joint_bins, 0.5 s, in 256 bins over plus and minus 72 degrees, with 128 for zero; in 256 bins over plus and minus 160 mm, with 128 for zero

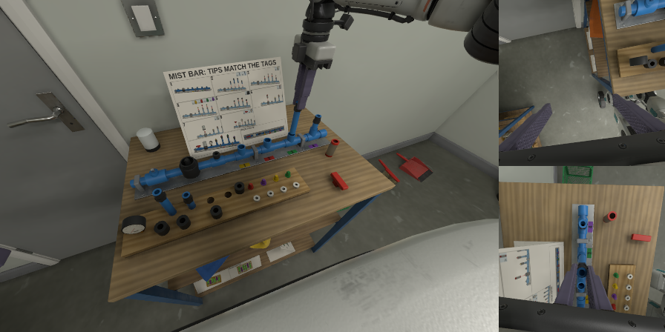R joints 119 36 -120 61 -64 91 -67, 572 -334 198, 0 0 -100, -100 8 0, 20. L joints 119 85 -95 122 106 -109 39, 320 385 189, 0 0 -100, 0 -100 0, 128. Torso joints 358. Base. Head -18 49. Camera 144 -24 465, 63 -21 -75, -31 -95 0

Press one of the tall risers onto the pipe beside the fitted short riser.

127 128 128 129 128 127 129 0 128 128 128 128 128 128 128 255 128 128 128 128 128 128
